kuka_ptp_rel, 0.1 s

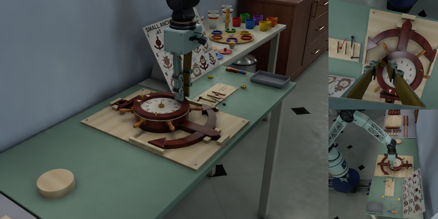R joints 8 42 93 0 45 -10, 855 -113 92, 0 0 -100, -4 100 0, 31. Torso joints 38. Base. Camera 175 898 657, 53 -71 -46, -80 -60 -1

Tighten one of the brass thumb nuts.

PTP_REL {A1 0.00, A2 -0.04, A3 0.05, A4 0.01, A5 -0.04, A6 -8.63}
